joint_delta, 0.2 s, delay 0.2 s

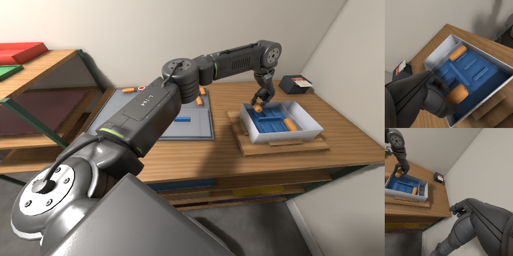R joints 15 132 17 109 -55 70 -153, 399 -318 389, 0 0 -100, 100 0 0, 81, tips 13 -10 103, 18 89 104, 3 90 105, -11 90 102, -24 88 86. L joints 96 12 -89 48 99 -75 -17, 644 48 127, -17 22 -96, -58 77 28, 13, tips 12 -22 105, 13 -58 105, 6 -38 53, -8 -36 47, -18 -35 43. Torso joints 625. Base. Head 33 48. Camera 120 41 473, 56 36 -75, 54 -84 0

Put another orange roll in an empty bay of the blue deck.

R500499499500500500499500 L498501499501498504500487t501487496i502513496m500500500r500500500l500500500 B500500500
